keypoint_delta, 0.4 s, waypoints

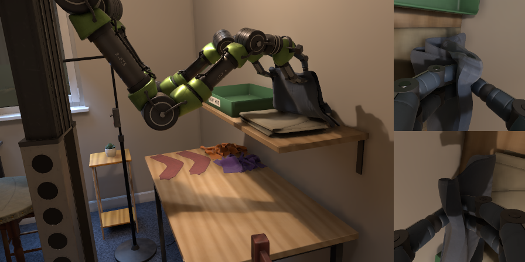R 344 140 1092, 62 76 18, -64 62 -45, 3, tips 0 -13 144, 12 6 146, -12 7 146. L 290 139 1284, 62 76 17, 73 -65 20, 4, tips 0 16 145, 12 -5 145, -12 -5 146. Base. Camera 670, -2 27 96, 100 6 0

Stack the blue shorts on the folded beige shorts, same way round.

R416581477502499498508494502t500529483i500477487m500477487 L416582477501499501508494503t500471483i500523488m500523486 B500500500
